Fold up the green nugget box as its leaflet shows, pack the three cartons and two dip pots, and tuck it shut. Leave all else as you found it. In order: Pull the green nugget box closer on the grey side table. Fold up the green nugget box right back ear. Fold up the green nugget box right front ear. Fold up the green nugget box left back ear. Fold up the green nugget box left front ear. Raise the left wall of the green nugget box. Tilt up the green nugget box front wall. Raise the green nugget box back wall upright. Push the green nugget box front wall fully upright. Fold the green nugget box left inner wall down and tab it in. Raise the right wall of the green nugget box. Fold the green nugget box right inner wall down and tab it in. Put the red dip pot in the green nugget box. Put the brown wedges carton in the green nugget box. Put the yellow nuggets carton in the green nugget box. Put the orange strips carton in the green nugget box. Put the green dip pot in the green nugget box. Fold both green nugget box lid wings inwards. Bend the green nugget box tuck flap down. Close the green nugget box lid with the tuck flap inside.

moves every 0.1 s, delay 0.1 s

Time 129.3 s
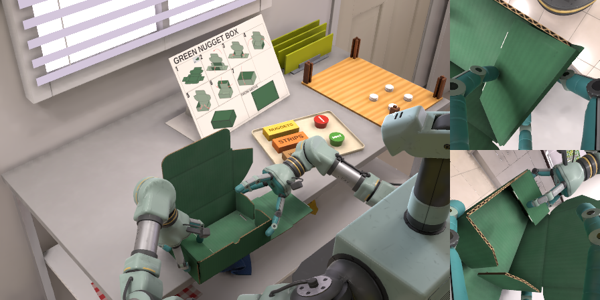C539 R516767521423530443436452560142t500412643i569540647m415553635e619766517 L477777492524595518514515402080t500548646i541476646m458477647e464737413

R501500497 L501497500502500497500
R502500497
R502500496
R502500497 L501498499501500500500m501499499
hold
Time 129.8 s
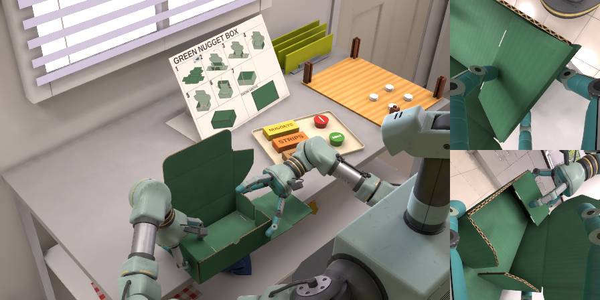C539 R517767521423530443436452560142t500413644i569540647m415553635e619766517 L477776492527594520515516403081t500548646i541476646m457476647e464738412

Lt500499500m502499499
Lm502499500
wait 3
Lm502499501
L499499500
hold
Lm502500500
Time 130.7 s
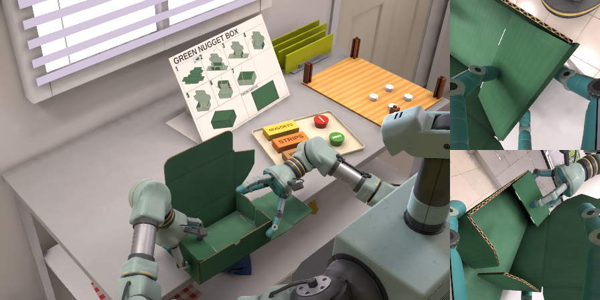C539 R517767521423530443436452560142t500413644i569540647m415553635e620767517 L476776492527594521515517403080t500548646i541476646m459476647e464738412

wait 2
L501500499t500499500i499501500m501500500
L501500498499500501500t500496500i500501500m503502500
L501501497498500502500i495503500m505503500
L501501497498500503500t500495499i492505499m508505499
L501501497497500503500t500495499i491505499m508505498
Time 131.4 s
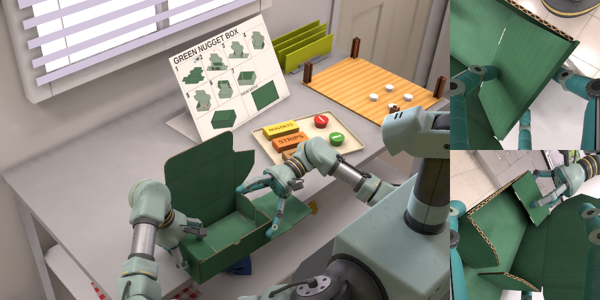C539 R517768521423530443436452560142t500413644i569540647m415553635e620767517 L476777492526595520515516402074t500544646i540477647m461478647e464738412

L501501497497500504500t500494500i492505499m508504499
L501501497497500504500t500494500i493504499m508503499
L501501497497500505500t500495500i494503499m507503499
L501501498496500505500t500495499i494503499m507503499
L501501499496500506500t500495499i494503499m507503499
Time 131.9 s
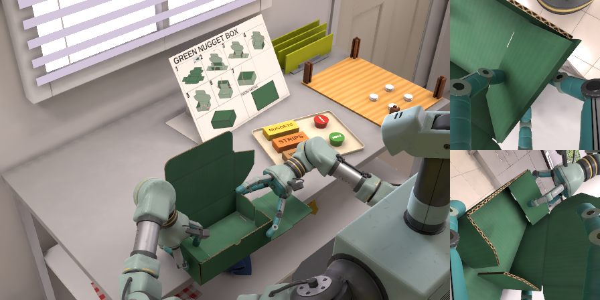C539 R517768520424530443436452560142t500413644i569540647m415552635e619766517 L476778491521597516514513402057t500536646i531482646m468483646e464736413

L501501499495500506500i494503499m507503499
L501501499495500506500t500496500i495503499
L501501499495500507500t500496500i494503499m507503499
L501501499495500507500t500495499i493504498m508504498
L501501499495500507500t500494499i492505498m509504498
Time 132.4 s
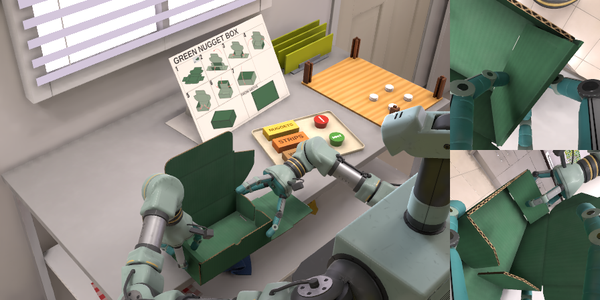C539 R517768520424530443436452560142t500413644i569540647m415552635e619766517 L476779491512599510514508401045t500531645i526485645m473486645e464734417

L500500499495500506500t500493499i491505498m510504498
L500500499495500506500t500493499i491505498m510504498
L500500499496500505500t500493498i491505497m511505497
L501500498497500504500t500492498i491506497m511505496
L501499499498500503500t500492498i490506497m511505496
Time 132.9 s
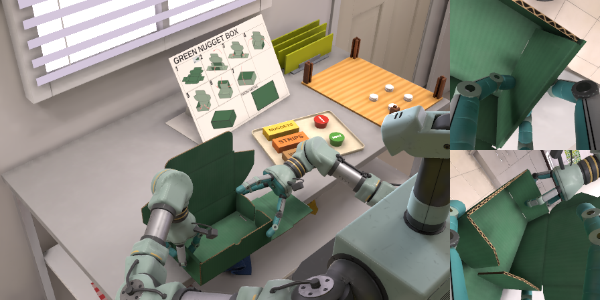C539 R517768521424530443436452560142t500413644i569540647m416552636e619766517 L475780491504600503513502401026t500522644i518490644m482491644e464732420

L501499499498500502500t500493498i490505496m511505496
Lt500492498i490505496m511505496
L501498499499500501500t500492498i491505496m511504496
Lt500492497i491505496m510503496
L502498499500500501500t500492498i491506496m510503497
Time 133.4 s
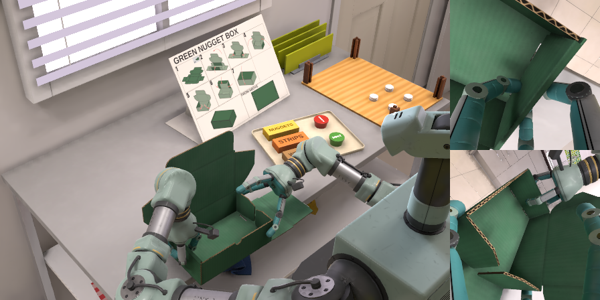C539 R517768521424530443436452560142t500412643i569540647m416552636e620766517 L475780490502600501513501401011t500515643i512493642m489496642e464731421

Lt500492497i490507495m510503496
L501499500500500501500i489507494
L501499500t500491496i488508493m511503495
hold
hold
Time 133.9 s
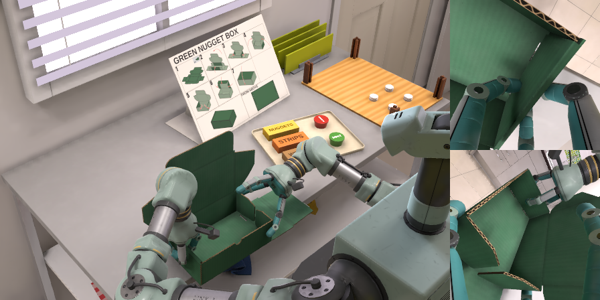C539 R517768521424530443436452560142t500412643i569540647m416552636e620766517 L475780490500600500513500401008t500513643i512493643m490497642e464731421

L502498499499500500500i487509493
Lt500491496m511502496
hold
L501499500i487510492m511501495
hold
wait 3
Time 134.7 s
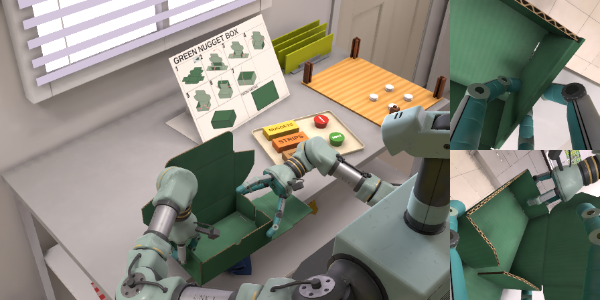C539 R517768521424530443436452560142t500412643i569540647m416552636e620766517 L475780490500600499513499401008t500513644i512494644m491497643e464730421

L502501499
L502503499i487511491m511500495e504508501
L502505499
L502508499
L502510499500500500500
L502510499m511498496
L502510499i488510493
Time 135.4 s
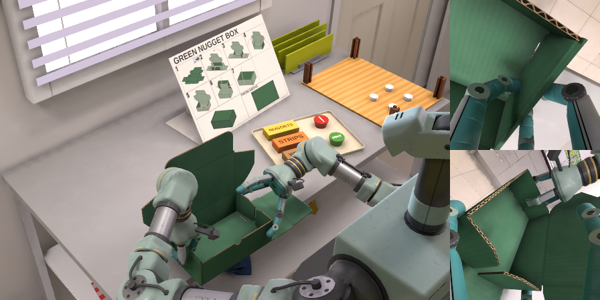C539 R517768520424530443436452560142t500413644i569540647m416552636e619766517 L475780490500600500513500401007t500512644i512495643m491498642e465732421

Li486507493m511503494
hold
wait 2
Lt500494497i489505495m509501496
Lt500495498i490505496m507500497
L502509499t500496499i491504497m506499498
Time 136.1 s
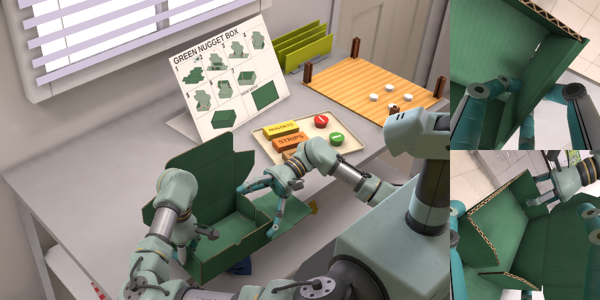C539 R517768520424530443436452560142t500413644i569540647m415552636e619766517 L475781490500600500513500401007t500512643i512494643m491499642e465732421

L502510499i492504497m505499498
L502511499t500497499i492503497m505498499
L502510499i492503497m504498500
L502511498i493503497
L502512499m503497500
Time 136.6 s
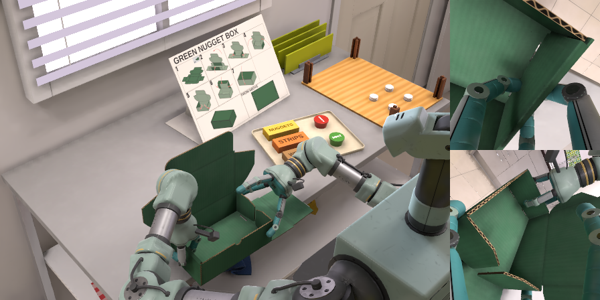C539 R517768520424530443436452560142t500413644i569540647m415552636e619766517 L475782490500600500513500401007t500512643i512494643m492500641e465733421

L502512499t500498500i493503498
L502510499
hold
L503507499
hold
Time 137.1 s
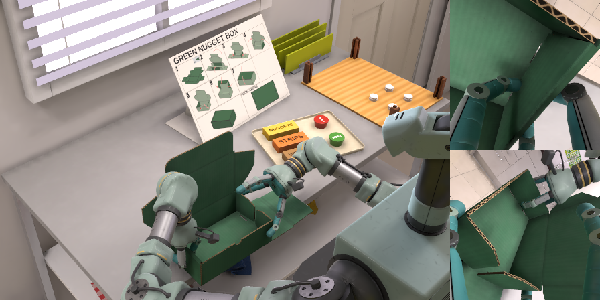C539 R517768520424530443436452560142t500413644i569540647m415552636e619766517 L475784490500600500513500401007t500512644i512493644m492500641e466734421

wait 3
L502504499500500500500
L502502499502500502500
R499500501 L502501499505500504500
R497499502 L501502500509499507500i493505496
R496499504 L500502501512499509500
R495499504 L499503502515499511500
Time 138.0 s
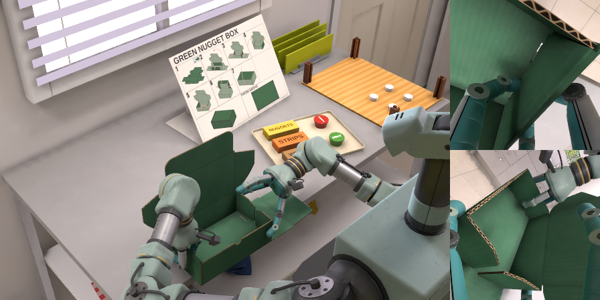C539 R516768521424530443436452560142t500412643i569540647m416551636e619766517 L474784491494600507513508401007t500512644i512494644m492500642e466736418

R495500504 L499503503516499513500
R495500504 L499503502516499513500
R496499503 L500503501516499513500e508525480
R497499502 L500503500515499512500
L501504499514499511500
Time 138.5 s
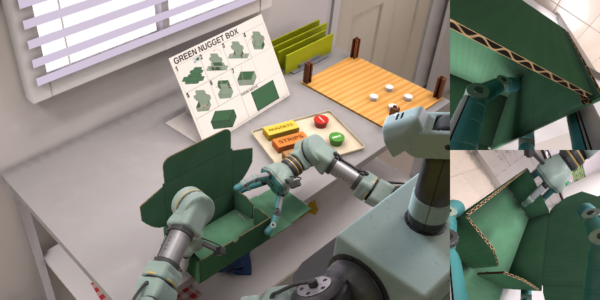C539 R515768523424530443436452560142t500412643i569540647m416551636e617765518 L473784492478593528511530405007t500512644i513493644m492499642e467744410

L501505499512500509500
L502506499511500508500
L502508499508500506500
L502509499506500505500
L501511499504500503500
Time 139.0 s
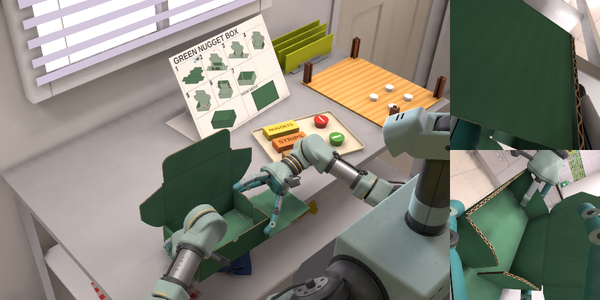C539 R515768523424530443436452560142t500412643i569540647m416551636e617765518 L473784492468586540507544411007t500511643i512493644m491498642e469749404

L501511499503500502500
L501511499502500501500
L501511499i493504498
hold
hold
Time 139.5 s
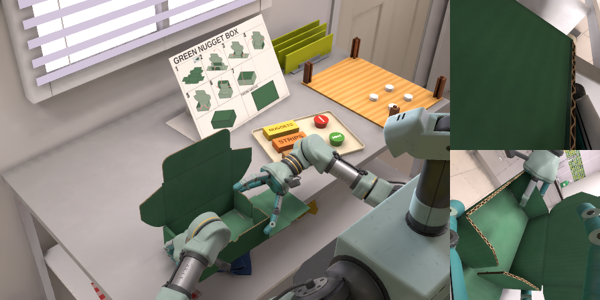C539 R515768523424530443436452560142t500412643i569540647m416551636e617765518 L473785492466584542506547412007t500510643i512492644m492498642e470751403

hold
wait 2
R500499498
R500499497 L501510500501500501500
hold
L502511500502500502500
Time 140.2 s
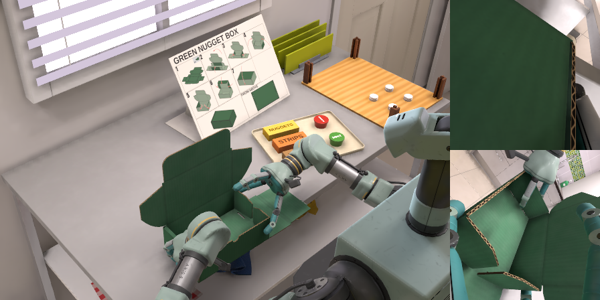C539 R515768523424530443436452560142t500412643i569540647m415551636e617765518 L473785492467584542507547412007t500510643i512491644m492498642e470751403

R500500498
L502512499503500503500
L502513499503500503500
L502514499504500504500
L502515499
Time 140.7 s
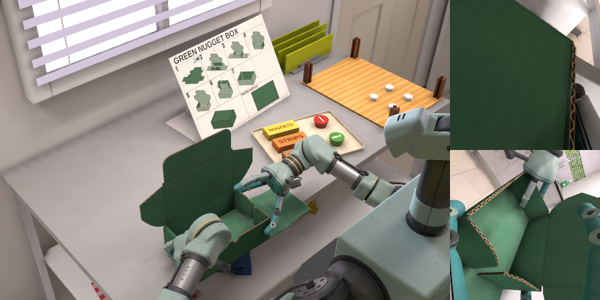C539 R515768523424530443436452560142t500412643i569540647m415551635e617765518 L473785492466583544506548413007t500510643i512492645m492498642e470751402

hold
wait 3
L501513499
L501511499502501502500
L501507499502502500500
L502504499501502498500
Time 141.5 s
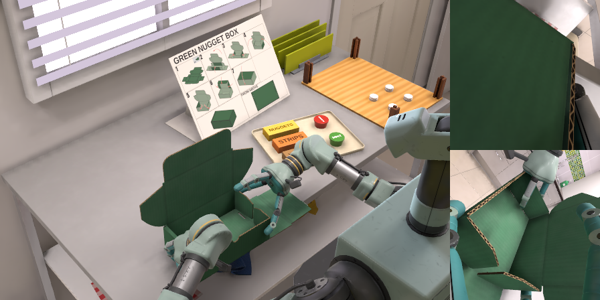C539 R515768523423530443436452560142t500412643i569540647m415551635e617766518 L473785492466583544506548413007t500510643i512492645m492498642e470751402

L501501499502504496500
Rt500502501m502497502 L501500498503505495500
Rt500501501m501499501 L500500498506507493500
Rt500499500i501500500m499500499 L500500498507507491500t500498500i492506496m505500499
Rt500498499i502501499m498501498 L500500498507507492500
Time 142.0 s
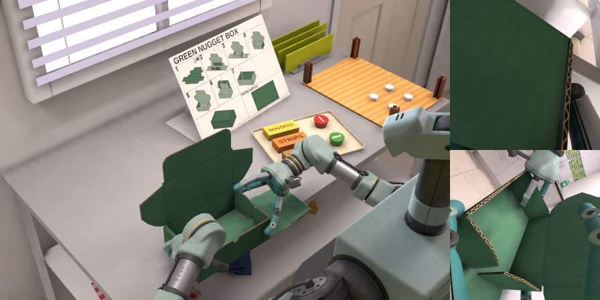C539 R515768523424530443436453561142t500411643i569540647m415552635e617766518 L473785492473584547505549413007t500511643i513492645m491498642e468749398

Rt500501500i501500500m500499500 L500500498505506493500
Rt500501500i501501500m500499500
Rt500495496i507504496m494502497
Rt500484487i520512485m489503493 L502500499501501499500
Rt500482484i520512485m489503492
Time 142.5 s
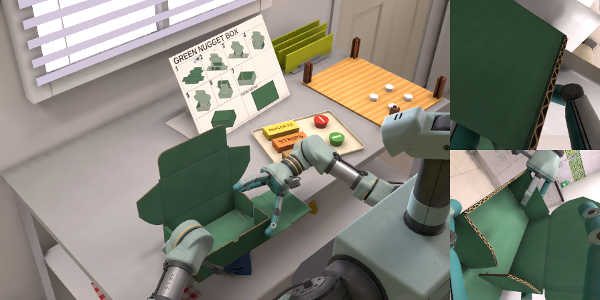C539 R515768522424530443436453561142t500406640i573542645m409555632e617766518 L473785492482584552503553416007t500510644i513492646m492498643e467749394

Rt500488489m496500497 L501500499
Rt500498498m500499501
Rt500501501m501499501
R501498500t500498499i505502496 Lt500498499i490507495m505500498
R502498501
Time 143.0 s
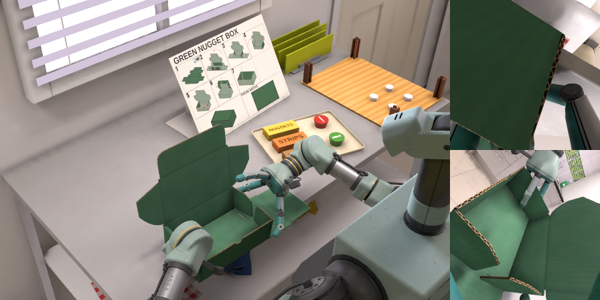C539 R515768522424530443436452561142t500394629i592553631m404555628e617766518 L473785492483583553503554416007t500510644i513491646m492498643e467749394

R505496503
R512493508
R520489514t500504504i495498503m504498503
R529485520t500505505m505497504
R536482523t500505504i495497504m505497504e523487513
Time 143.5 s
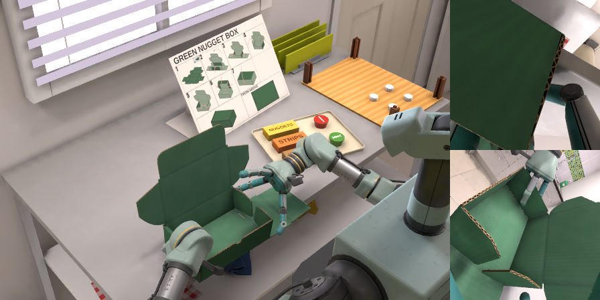C539 R519766525424530443436452561142t500393629i592553632m406554630e621764520 L473785492483583553503554416007t500510644i513491646m492498643e467749394

R543479525t500507505i495497503m505497503e528486514
R547478525t500507505i496497503m505498502
R546475521501500499500i496498503m504498503
R540472516503500497500t500504503i495497504m505497504
R526465505506501493500t500504503m504497504
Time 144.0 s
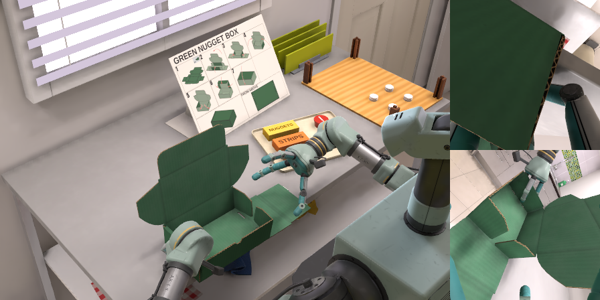C539 R537757535424531443436452560142t500403637i584549637m414550635e635757526 L473785492483583553503554416007t500510644i513491646m492498643e467749394

R511460495509502489500i496497504m505497504
R495461484512502485500t500503503i496498503m505497504
R483468478513502483500t500504502i496498503m504498503
R472479473514503482500t500504503i495497503m504498503e470472523
R465489471514503482500t500504503i496498503m504498503e458476519
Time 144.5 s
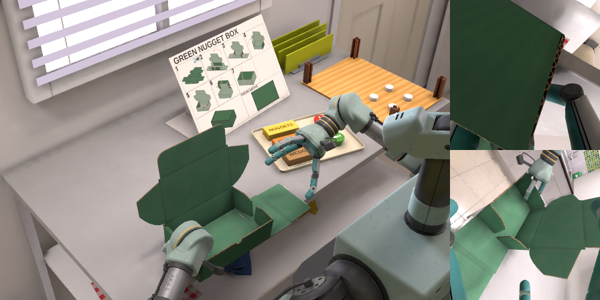C539 R536745531430553451429457555142t500409641i578545641m421546641e635745535 L474785492483583553503554416007t500510644i513491646m492498643e467749394

R459496469514503483500t500503502i496498503m504498503
R457500469514503483500t500504503m504498503
R456503469513503484500t500504502i496498503m504498503
R457505469512503486500t500504502i496497503m504497503
R457508471511502488500t500504502i495497502m505497502e439486498
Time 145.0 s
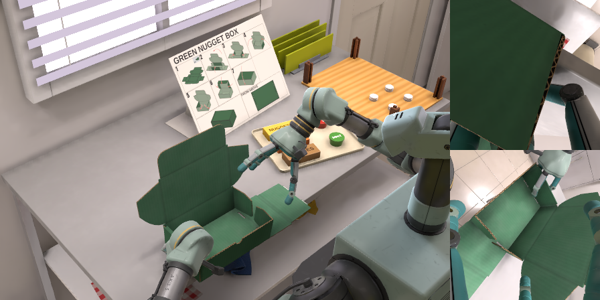C539 R521746521442573464422464552142t500414644i574543645m426543645e614736540 L474785492483583553503554416007t500510644i513491646m492498643e467749394

R457511472509502490500i494497501m505497502e440490492
R457512473508502491500t500503502m504498501e442493488
R459512475507502492500t500504501i496498500m505497500e447492487
R467510479506501493500t500505500i496497500e455493487
R476507485504501495500t500504500i496497500m504498500
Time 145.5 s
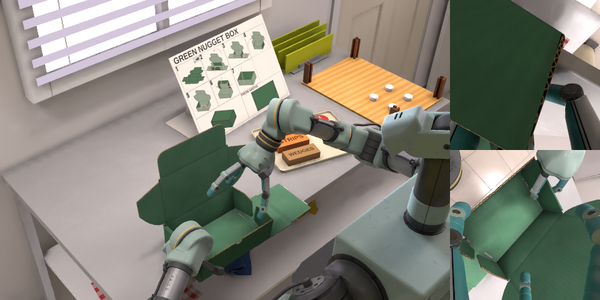C539 R504751511452584474419469550140t500419647i566539647m433538647e593732537 L474785492483583553503554416007t500510644i513491646m492498643e467749394

R486503491t500504500i496498500m504498500
Rt500504500i496498500m504498500 Li490508494
Rt500504500i496498500m504498500
Rt500504500i496498500m504498500
Rt500504500i496498500m504498500
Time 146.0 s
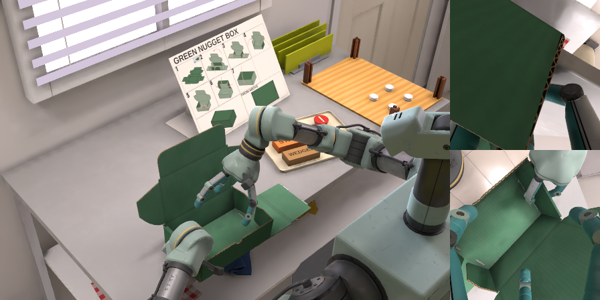C539 R499752508455586477418471549126t500426647i560535647m439535647e588731535 L474785492483583553503554416007t500510643i513491646m492498643e467749394

Rt500504500i496498500m504498500
Rt500504500i496498500m504498500
Rt500504500i496498500m504497500
Rt500504500i496497500m504497500
Rt500504500i496497500m504497500
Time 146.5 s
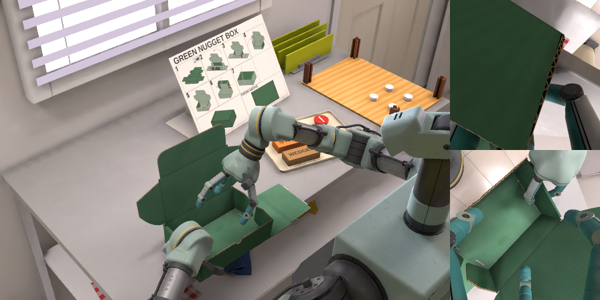C539 R499752508455586477418470549111t500434647i553531647m446531647e588731535 L474785492483583553503554416007t500510643i513491646m492498643e467749394

Rt500504500i496497500m504498500
Rt500504500i496498500m504498500
Rt500504500i496498500m504498500
Rt500504500i496498500m504498500
Rt500504500i496498500m504497500
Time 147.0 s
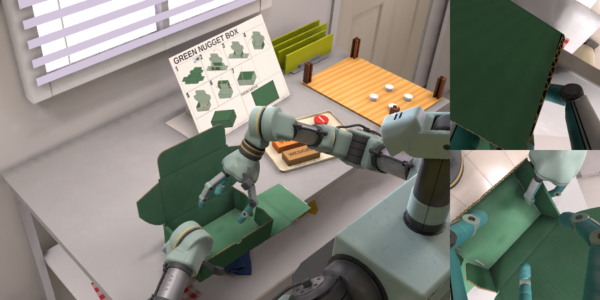C539 R499752508455586477418471549100t500439647i548528647m451528647e588731535 L474785492483583553503554416007t500510643i513491646m492498643e467749394

Rt500504500i496497500m504497500
Rt500504500i496497500m504497500
Rt500504500i496497500m505498500
Rt500504500i496498500m505498500
Rt500504500i496498500m505498500
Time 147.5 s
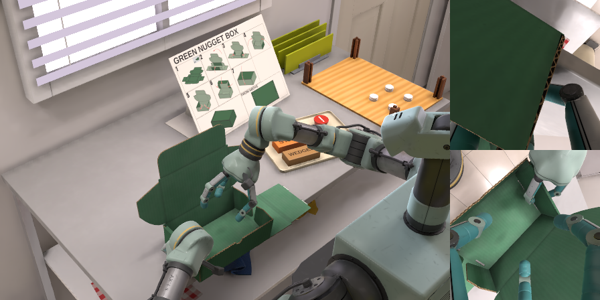C539 R499752508455586477418471549087t500445647i543524647m457525647e588731535 L474785492483583553503554416007t500510643i513491646m492498643e467749394

Rt500504500i496498500m504497500
Rt500504500i496498500m504497500
Rt500505500i496498500m504497500
Rt500505500i496498500m504498500 Lt500499500i489508493m505499498
Rt500505500i496497500m504498500
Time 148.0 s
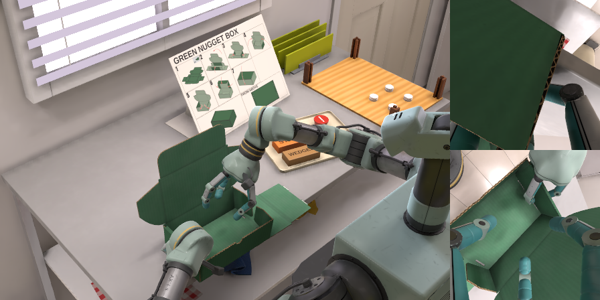C539 R499752508455586477418471549073t500452647i537521647m463521647e588731535 L474785492483583553503554416007t500510644i513491646m492498643e467749394

Rt500505500i496497500m504498500
Rt500505500i495497500m504498500
Rt500505500i495498500m505498500
Rt500505500i495498500m505497500
Rt500506500i495497500m504497500
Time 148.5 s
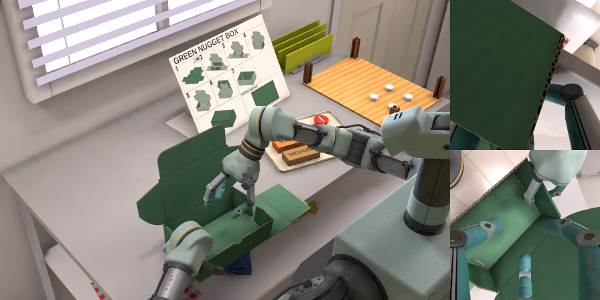C539 R499752508455586477418471549058t500460647i530518647m470518647e588731535 L474785492483583553503554416007t500510644i513491646m492498643e467749394

Rt500506500i495497500m504497500
Rt500506500i495497500m504497500
Rt500506500i495497500m505498500
Rt500506500i495497500m505498500
Rt500506500i495497500m505498500
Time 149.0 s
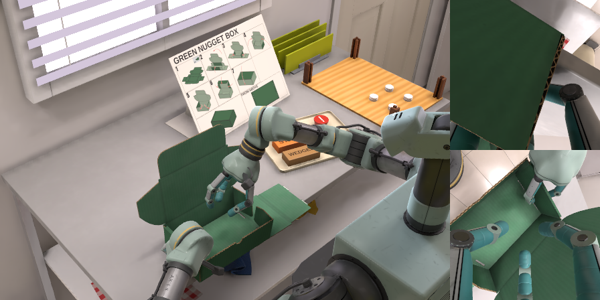C539 R499752508455586477418471549041t500470647i523513647m476514647e588731535 L474785492483583553503554416007t500510644i513491646m492498643e467749394

Rt500506500i495497500m504497500
Rt500506500i495497500m504497500
Rt500506500i495497500m504497500
Rt500506500i495497500m505497500
Rt500506500i495497500m505497500
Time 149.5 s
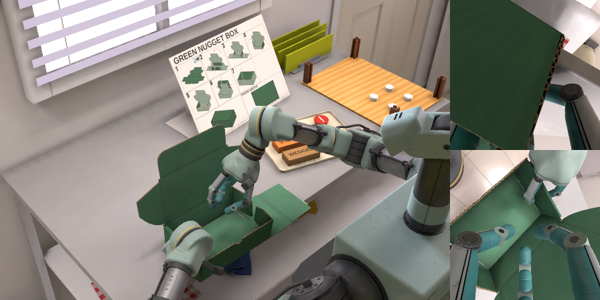C539 R499752508455586477418471549026t500478647i517510647m481511647e588731535 L474785492483583553503554416007t500510644i513491646m492498643e467749394

Rt500506500i495497500m505497500
Rt500506500i495497500m505497500
Rt500506500i495497500m505497500
Rt500506500i495497500m505497500
Rt500506500i495497500m505497500
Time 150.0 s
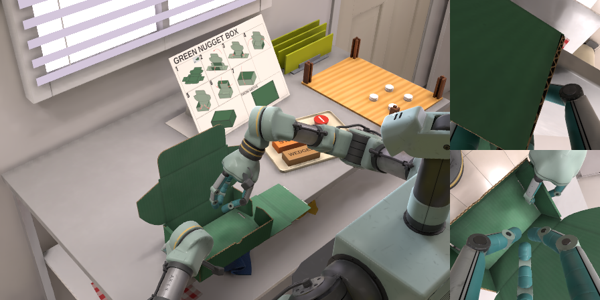C539 R499752508455586477418471549009t500488647i510506647m488507647e588731535 L474785492483583553503554416007t500510644i513491646m492498643e467749394

Rt500506500i495497500m505497500
R499500498t500506499i496498499m505497499
R493502496t500504498i494497497m505497497
R483505491t500505498i493495496m506496497
R472509486500499500500t500505498i493495496
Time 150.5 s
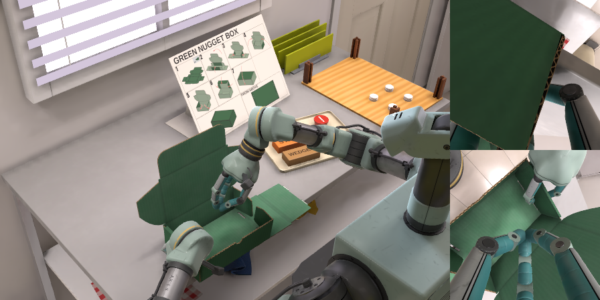C539 R497753507455586477418470549000t500493647i506504648m493504647e586732534 L474785492483583553503554416007t500510644i513491646m492498643e467749394

R463512482t500505498m506497497
R458514480
R456516479e460508469
R457517479e461508467
R462518480
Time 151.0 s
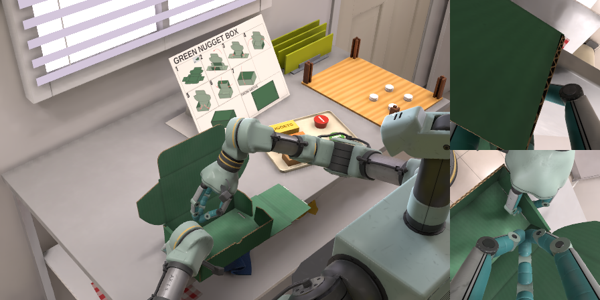C539 R481759500456586476418471549000t500493648i506504648m493504647e572734525 L474785492483583553503554416007t500510644i513491646m492498643e467749394

R471519484i493496496
R481518489t500504497
R490517494i494496496
R496514498
R499513499i494497496
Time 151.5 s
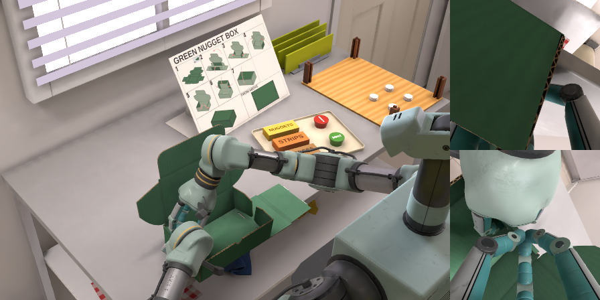C539 R473765496455586476418471549000t500494646i506504648m493504647e566736518 L473785492483583553503554416007t500510644i513491646m492498643e467749394

R500514500t500513493i481489487m517489488
R501513500t500524484i468481471m530482473
R501511500t500530477i461477459m537477461
Ri462476459 Li491509494m506498498
R501508500501499499500t500528478
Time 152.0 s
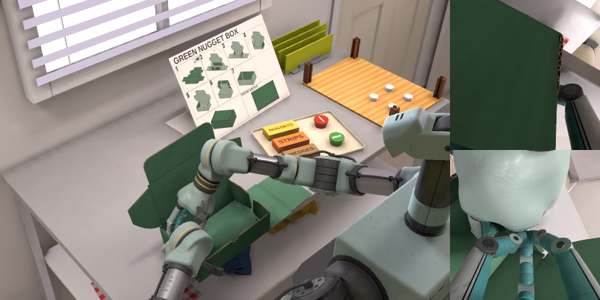C539 R472767496454586476418470549000t500497644i505505647m495505646e566738517 L473785492483583553503554416007t500510644i512491645m492498643e467749394

Rt500525482i464477465m533479468
Rt500522485i468479471m529481474
Rt500518488i472482476m525483479
Rt500515492i476484482m521485484
Rt500516491i475484481m522485483
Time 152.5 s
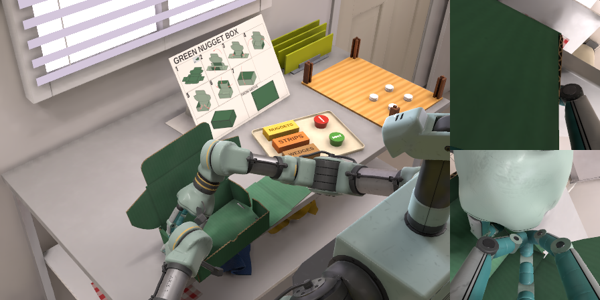C539 R472767496454586476418469548000t500497644i505505647m495505646e566738517 L473785491483583553503554416007t500510644i512491645m492498643e467749394

Rt500516490i474483480m523484482
Rt500517489i473482478m524483480
Rt500518488i472482477m525483479
R503508502i472481476m526482478 Li491510494
R504508502t500519487i471481475m526482477
R505508503t500520486i470480473m527482476
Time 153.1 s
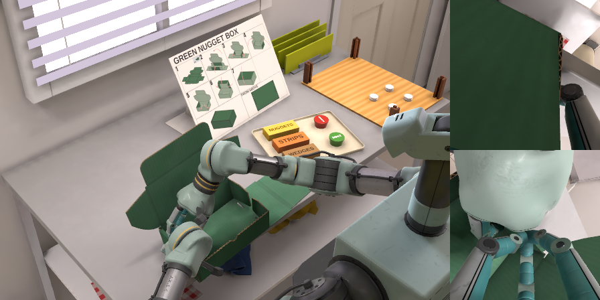C539 R472767496454586476418469548000t500497645i505505647m495506646e566738517 L473785492483583553503554416007t500510644i512492645m492498643e467749394

R506508504t500517490i473483479m523484481
R507508505t500513493i478485484m519486486 Li492509495
R507509505t500509496i483488489m514489491
R508509505t500505498i488491493m509492495
R507509505t500504498i490492494m507494496
